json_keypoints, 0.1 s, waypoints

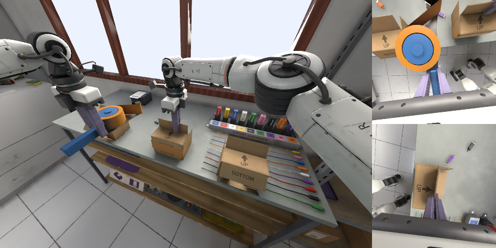R 586 -20 121, 0 0 -100, 88 -47 0, 2. L 524 257 184, 1 0 -100, -45 -89 0, 22. Base. Head -7 38. Camera 155 -10 479, 79 -9 -61, -12 -99 0
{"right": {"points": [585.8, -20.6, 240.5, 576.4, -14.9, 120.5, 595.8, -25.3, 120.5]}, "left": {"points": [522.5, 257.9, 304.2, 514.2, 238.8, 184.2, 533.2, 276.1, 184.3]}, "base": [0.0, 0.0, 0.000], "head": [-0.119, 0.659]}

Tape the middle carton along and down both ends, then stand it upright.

{"right": {"points": [585.8, -19.4, 236.6, 577.3, -14.8, 116.5, 594.9, -24.2, 116.6]}, "left": {"points": [522.8, 256.6, 305.3, 520.5, 247.7, 185.3, 529.5, 265.6, 185.4]}, "head": [-0.108, 0.658]}
